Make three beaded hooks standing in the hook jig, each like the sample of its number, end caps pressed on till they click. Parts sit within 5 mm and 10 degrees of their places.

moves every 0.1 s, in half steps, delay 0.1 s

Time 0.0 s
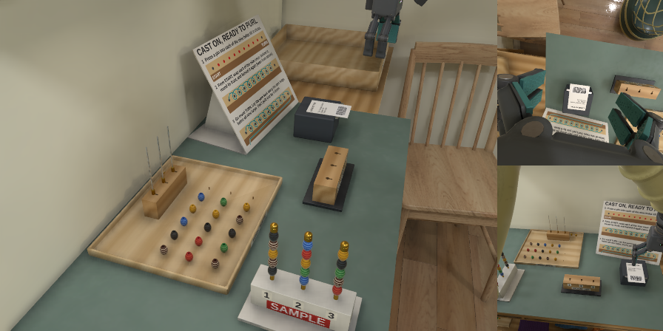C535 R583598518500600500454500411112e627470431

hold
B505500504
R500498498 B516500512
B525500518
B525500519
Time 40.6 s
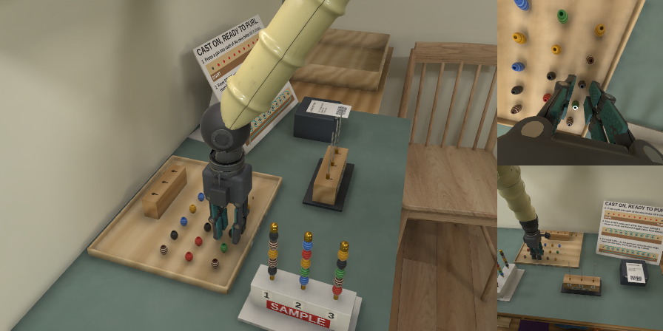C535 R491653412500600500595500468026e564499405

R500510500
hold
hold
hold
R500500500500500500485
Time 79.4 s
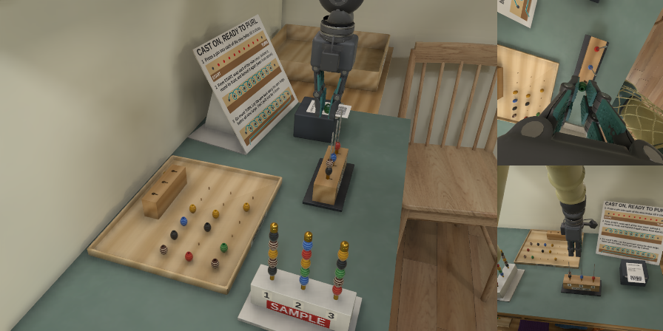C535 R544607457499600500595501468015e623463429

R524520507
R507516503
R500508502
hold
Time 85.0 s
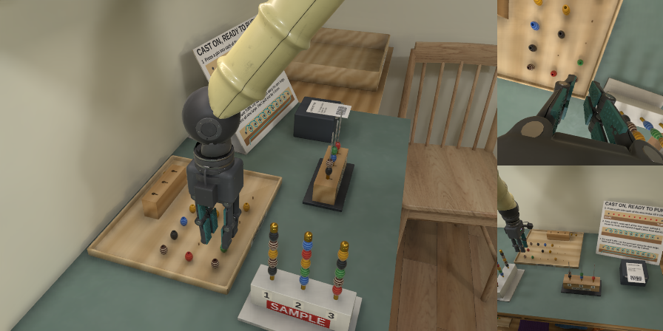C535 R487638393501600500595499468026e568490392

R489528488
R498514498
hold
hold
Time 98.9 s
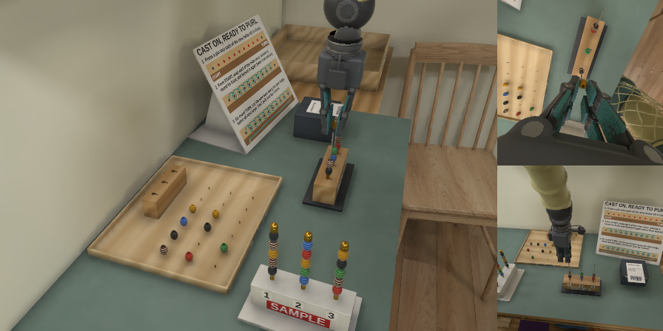C535 R544610445500600500595500468015e620461422

R498502498
R496504499
R498508500
R500510500
R500510500
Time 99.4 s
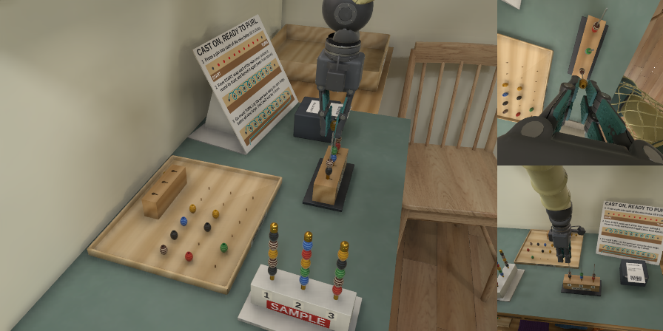C535 R544611445500600500595500468015e619462423

R500510500
R500510498
R500506498
R500502500
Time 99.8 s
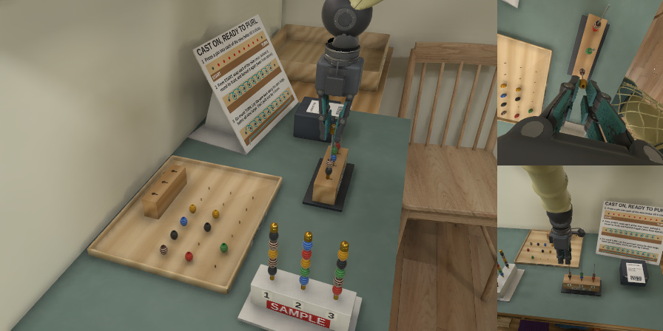C535 R543614445500600500595500468015e617463423

hold
hold
hold
R502520498
R502542498e467516501
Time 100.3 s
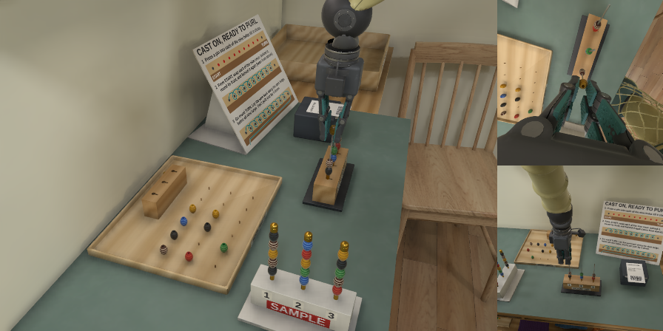C535 R543614445500600500595500468015e617463423

R498556500
R500560500
R502546500
R502528498500500500511
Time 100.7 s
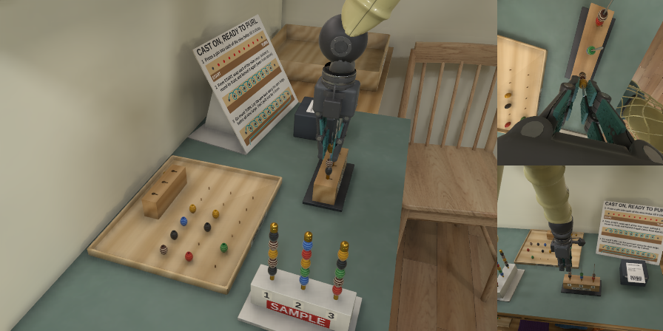C535 R544626445500600500595500468015e609468425

R502512498
hold
hold
hold
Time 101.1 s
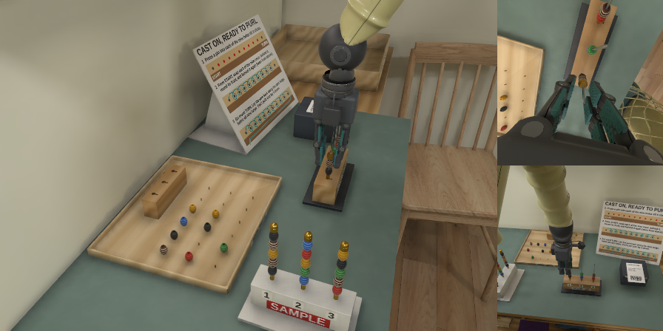C535 R544629445500600500595500468026e606470426

hold
R500476498
R498448498
R498416498
R495394497
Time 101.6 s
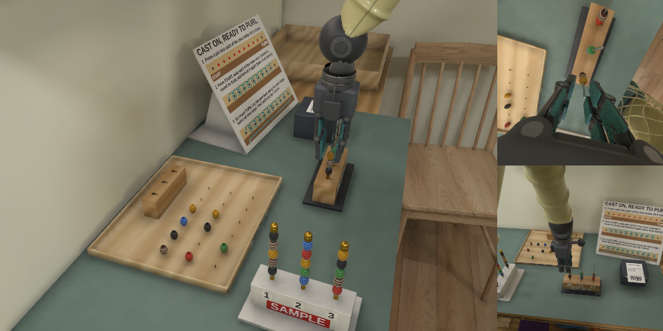C535 R543623445500600500595500468026e610467425

R480394494
R463410490e532476468
R441446483e490494474
R421484477
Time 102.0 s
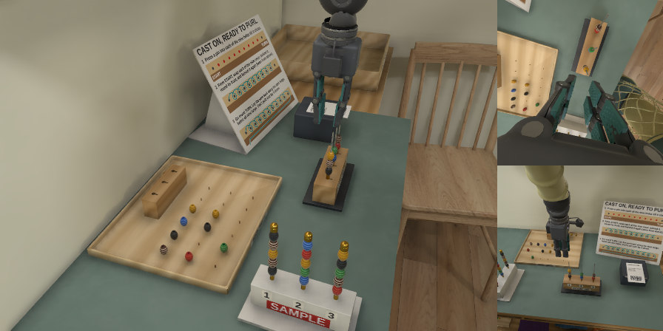C535 R540602443500600500595500468026e622460419

R402522473
R389548470
R386564466
R388572466
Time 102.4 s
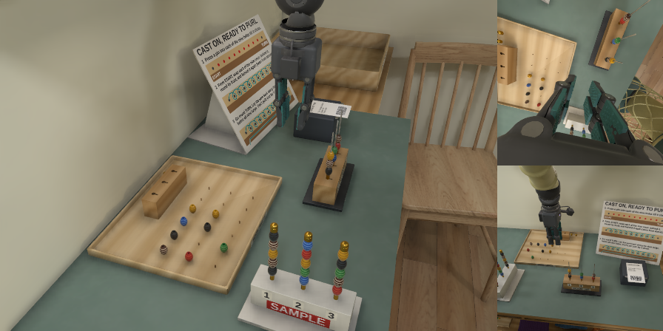C535 R519604438501600500595499468026e606466417

R393576469
R395580470
R406584472e406578482
R419588475
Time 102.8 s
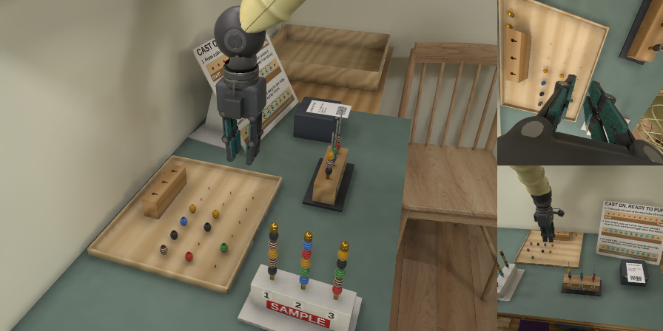C535 R495620431501600500595499468026e582482415

R445584484
R472574492
R490554500501500504500
R500534500
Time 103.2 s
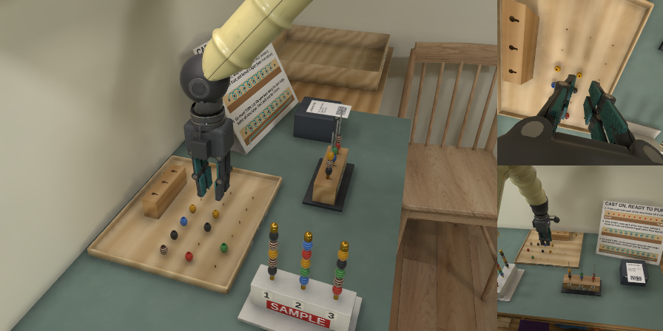C535 R482638427501600500595499468026e567497413

R502514500
hold
R500500500
hold
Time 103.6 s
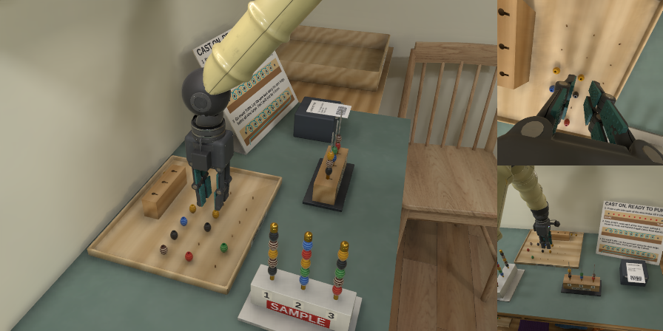C535 R482643427500600500595500468026e566499413

R500502500
R500516500
R498534500
R498548500
R498550500
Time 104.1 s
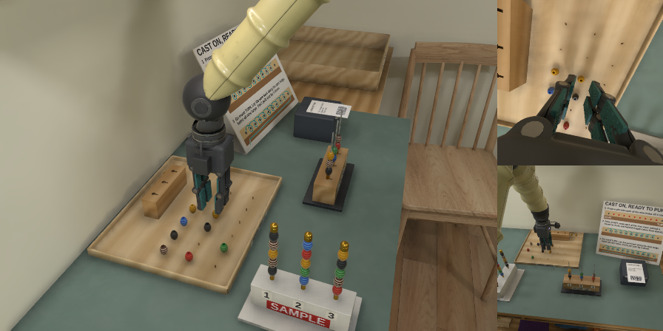C535 R482647427500600500595500468026e564502414

R500538500
R500522500
R502510500
hold
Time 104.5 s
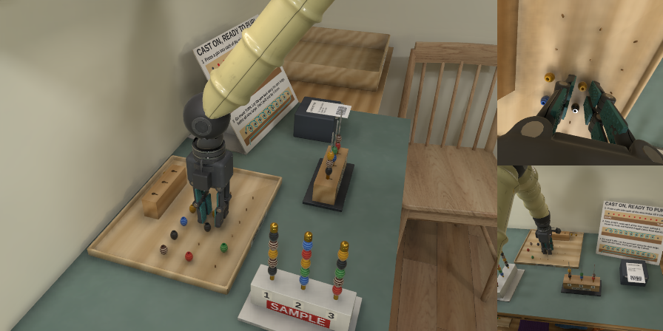C535 R482655427500600500595500468026e561507415

hold
hold
R500498498500500500485
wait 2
R500500500
hold
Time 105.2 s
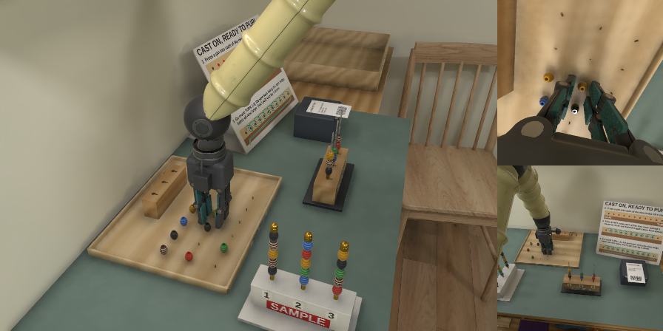C535 R482655427500600500595500468026e561507415

hold
hold
R500500500500500500494
R500488500
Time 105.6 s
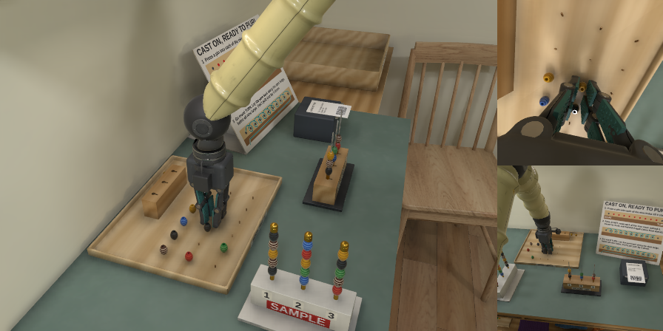C535 R482655427500600500595500468015e561507415

R502464500
R509440502
R523422509
R542410521
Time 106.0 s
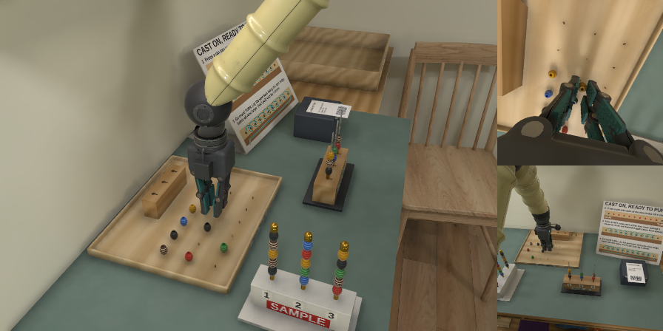C535 R483646428499600500595501468015e564502414

R567404532e574420508
R582404537
R589406540
R594414544
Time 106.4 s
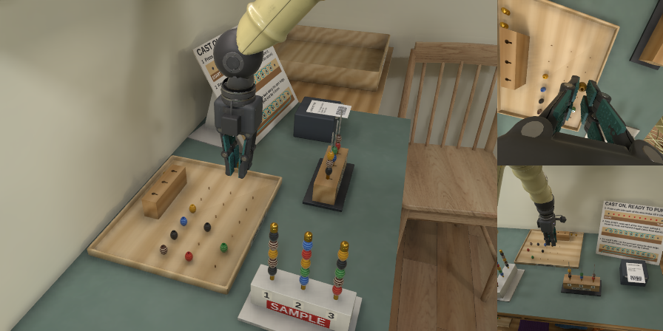C535 R498625435499600500595501468015e580485416

R601424549
R607436550
R613452555
R615470554
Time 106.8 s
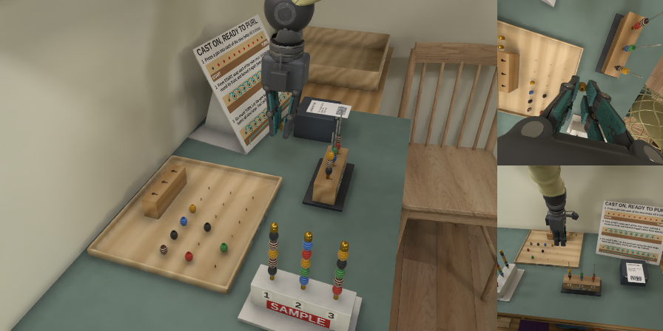C535 R521609445499600500595501468015e603470422

R612486553e581470521
R598498546
R578504538
R553512527
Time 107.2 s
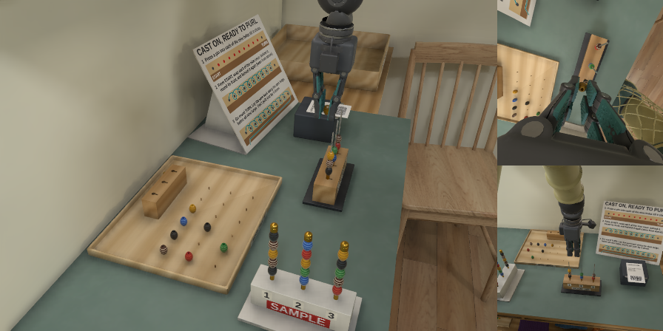C535 R543607456499600500595501468015e621463427

R528518514
R509518504
hold
hold
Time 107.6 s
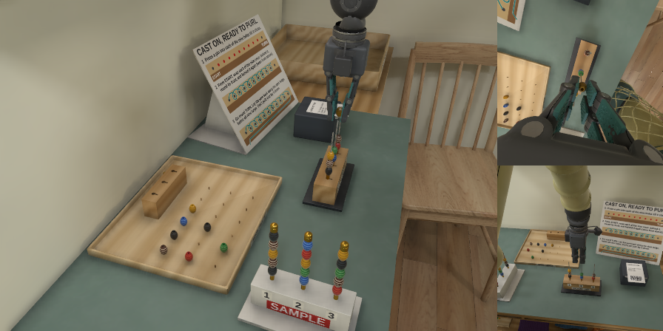C535 R549610459500600500595500468015e625463430

hold
hold
R500502498
R498504498
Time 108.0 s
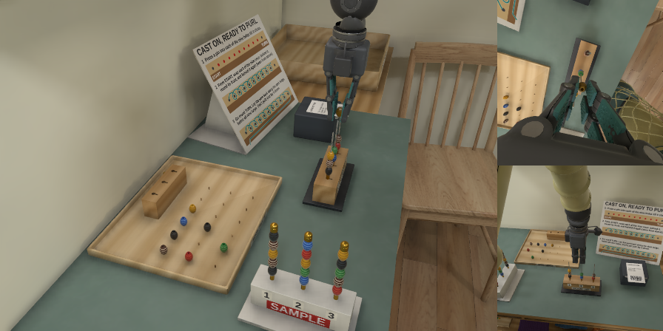C535 R549610459500600500595500468015e625463430

R498504498
R498506500
R500508500
R500510500
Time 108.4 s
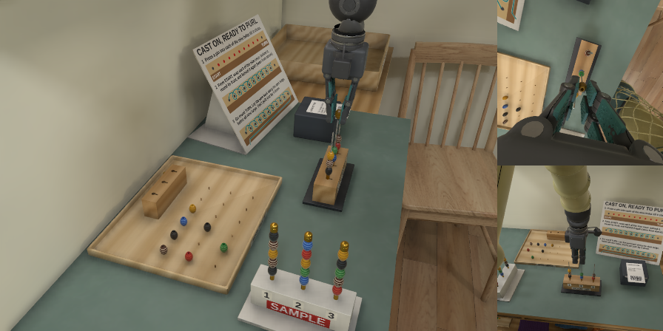C535 R548611459500600500595500468015e624464430

R500510498
R502510498
hold
R500502500
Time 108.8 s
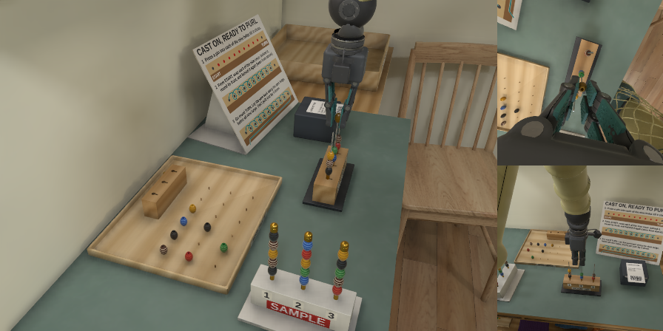C535 R549614459500600500595500468015e622465431

hold
hold
hold
R500520498
R500544498
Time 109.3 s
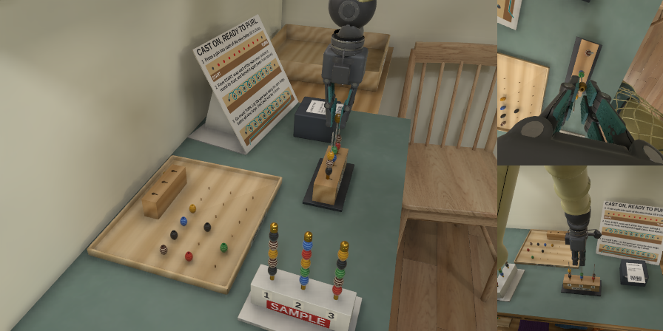C535 R548614459500600500595500468015e622465431

R500558500
R500560500
R500546500
R502530500500500500511
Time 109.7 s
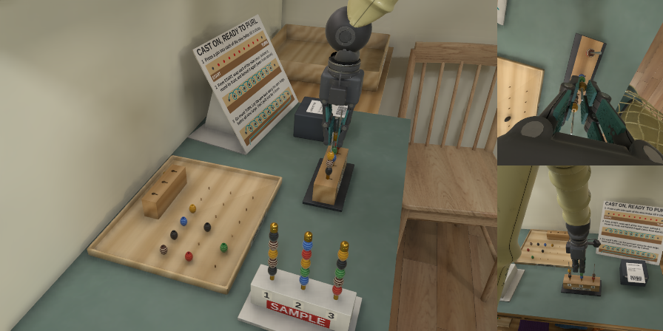C535 R548627459500600500595500468015e614470434

R502514498
hold
hold
hold
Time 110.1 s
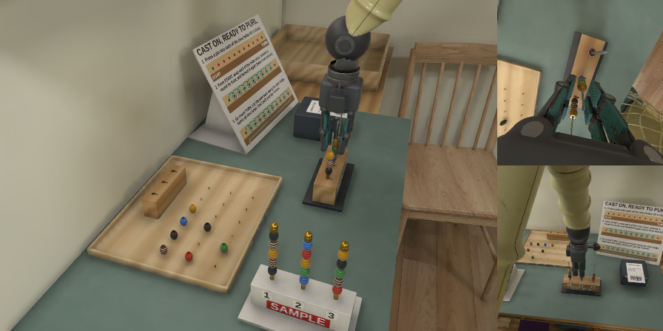C535 R548629459500600500595500468026e612472436

hold
R500476500
R500450500
R500418498e549462471
R497396495e561454462
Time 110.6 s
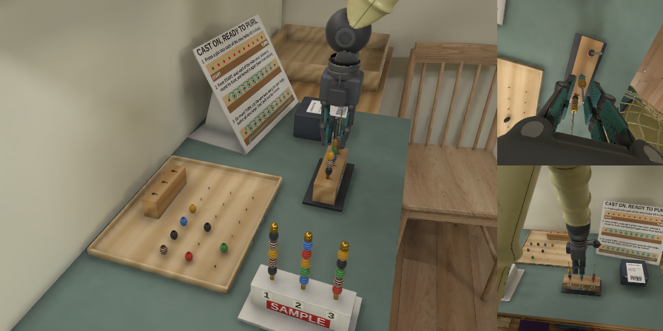C535 R548624459500600500595500468026e615469434

R487394487
R476410477
R456448461
R438486442
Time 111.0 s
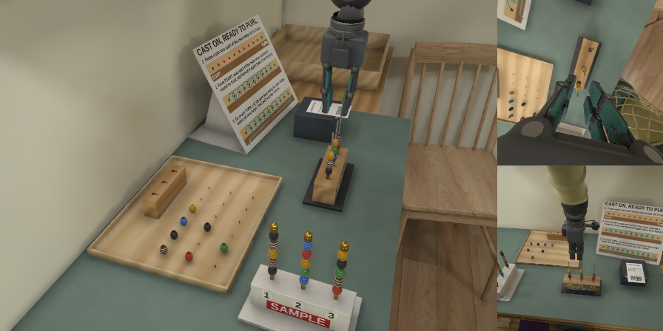C535 R546603456500600500595500468026e627461426

R423524429
R417550422
R416562418
R416566418e401538459
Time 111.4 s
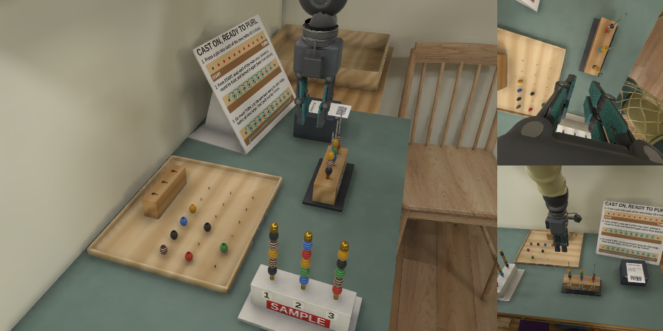C535 R530606442501600500595499468026e613464419

R416566418500500502500
R416566418
R416566418
R415566421
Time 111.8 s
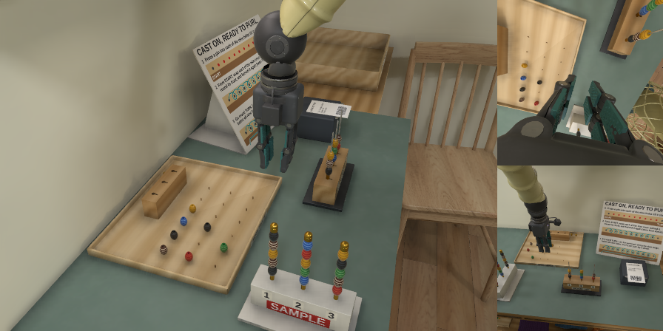C535 R512620424501600501595499468026e591473409

R417564422
R424560427
R439552440
R455546457
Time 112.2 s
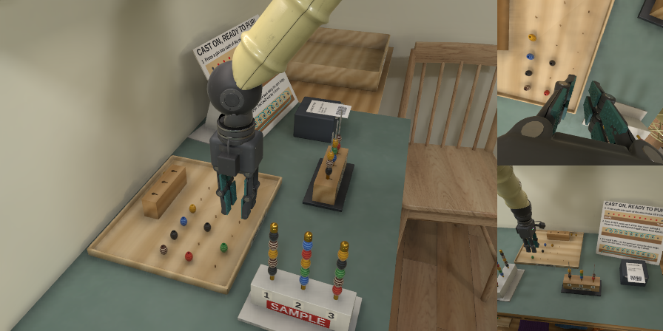C535 R494634407501600501595499468026e573486400

R474536477
R490528490e482518492
R498514498e492508494
hold
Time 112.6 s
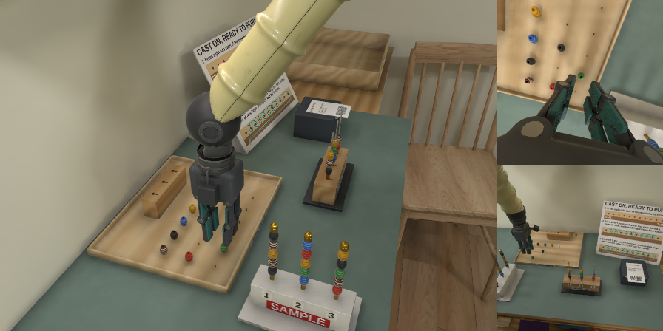C535 R488642401501600500595499468026e566493396

hold
hold
R498518500
R498536498
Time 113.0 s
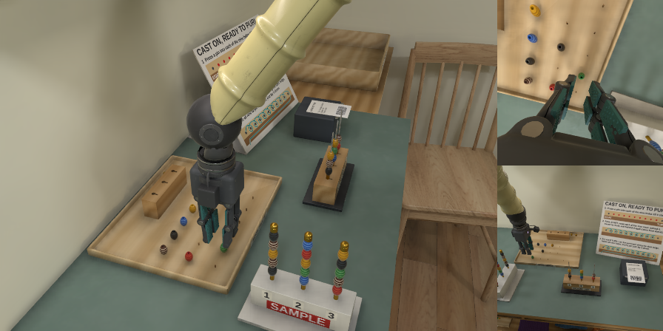C535 R488643401500600500595500468026e566493396

R498548500
R498546500
R500536498
R500522498
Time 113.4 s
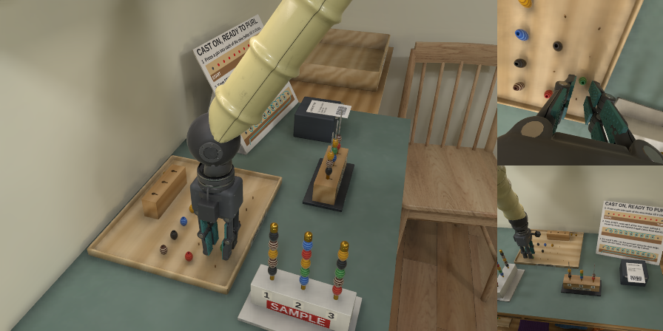C535 R487652401500600500595500468026e561500397

R502512500
hold
hold
hold
